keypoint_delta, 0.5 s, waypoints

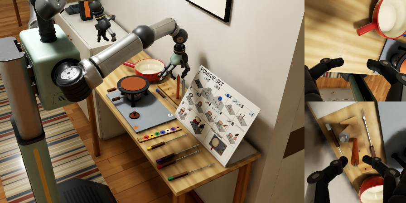R 132 981 1578, 0 100 1, -97 1 -24, 28, tips 0 -24 145, 23 102 129, 0 22 146, -23 100 131. L -255 931 1898, 31 95 -9, 63 -28 -72, 40, tips 0 30 129, 23 -102 129, 0 -28 131, -23 -99 132. Base. Camera 1135, 0 59 81, 100 1 0

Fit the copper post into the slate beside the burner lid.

R499500500493500498508500502t500504500i500500500m500496500r500503497 L499500500498500503504498496t500500500i500500500m500500500r500495495 B500500500
